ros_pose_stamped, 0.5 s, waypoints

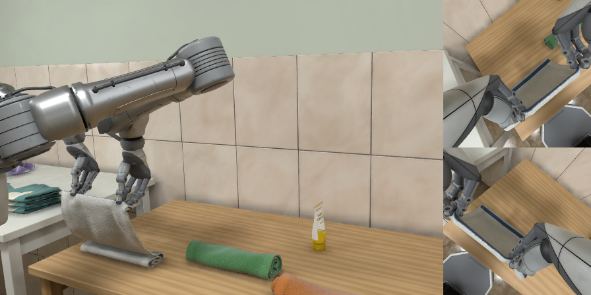R 470 -103 208, -57 3 -82, 82 8 -57, 0, tips 17 41 135, 26 57 137, 4 54 135, -11 52 132. L 473 77 209, -57 -1 -82, -82 11 56, 0, tips 17 -41 135, 26 -55 136, 7 -55 136, -12 -52 131. Base. Camera -472 -1025 592, 83 52 -19, 53 -85 -5
right_pose: {position: {x: 0.4699, y: -0.1028, z: 0.2077}, orientation: {x: -0.649, y: -0.699, z: 0.193, w: 0.230}}
right_gripper: {position: 0.0000}
right_thumb: {thumb_x: 0.0170, thumb_y: 0.0413, thumb_z: 0.1348}
right_index: {index_x: 0.0262, index_y: 0.0567, index_z: 0.1365}
right_middle: {middle_x: 0.0045, middle_y: 0.0544, middle_z: 0.1354}
right_ring: {ring_x: -0.0113, ring_y: 0.0517, ring_z: 0.1316}
left_pose: {position: {x: 0.4727, y: 0.0772, z: 0.2086}, orientation: {x: 0.638, y: -0.710, z: -0.196, w: 0.224}}
left_gripper: {position: 0.0000}
left_thumb: {thumb_x: 0.0169, thumb_y: -0.0410, thumb_z: 0.1353}
left_index: {index_x: 0.0264, index_y: -0.0552, index_z: 0.1360}
left_middle: {middle_x: 0.0065, middle_y: -0.0550, middle_z: 0.1360}
left_ring: {ring_x: -0.0115, ring_y: -0.0516, ring_z: 0.1314}
base: {forward: 0.0000, left: 0.0000, turn_left: 0.000}

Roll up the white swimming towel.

right_pose: {position: {x: 0.3999, y: -0.1028, z: 0.1465}, orientation: {x: -0.630, y: -0.681, z: 0.248, w: 0.279}}
right_thumb: {thumb_x: 0.0229, thumb_y: 0.0859, thumb_z: 0.1098}
right_index: {index_x: 0.0184, index_y: 0.0290, index_z: 0.1223}
right_middle: {middle_x: 0.0059, middle_y: 0.0427, middle_z: 0.1282}
left_pose: {position: {x: 0.4021, y: 0.0782, z: 0.1475}, orientation: {x: 0.618, y: -0.692, z: -0.254, w: 0.273}}
left_thumb: {thumb_x: 0.0238, thumb_y: -0.0867, thumb_z: 0.1101}
left_index: {index_x: 0.0179, index_y: -0.0289, index_z: 0.1220}
left_middle: {middle_x: 0.0053, middle_y: -0.0403, middle_z: 0.1277}
base: {forward: 0.0000, left: -0.0001, turn_left: 0.000}
